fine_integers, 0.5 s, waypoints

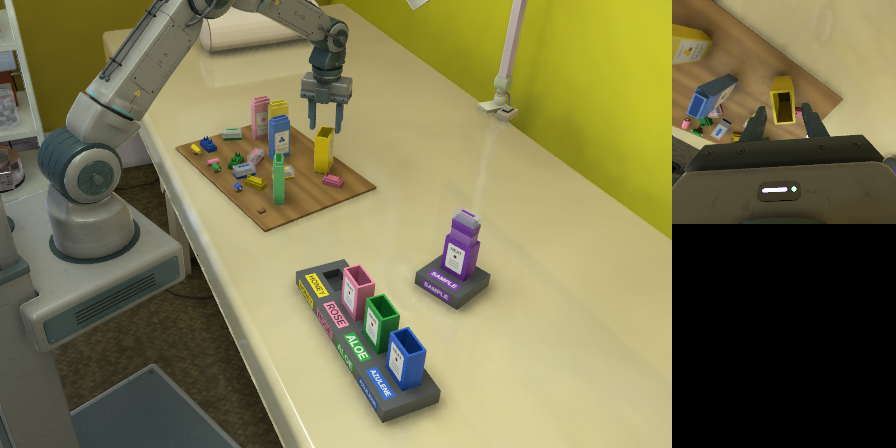R 651 -23 126, 0 -1 -100, 51 -86 1, 51. Base. Camera -377 -1025 886, 59 55 -59, 70 -71 4
65057,-2297,12598,30242,8287,16,5065,0,0,0

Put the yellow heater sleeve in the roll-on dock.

65101,-2207,9681,30241,8289,11,5065,-1,0,-1
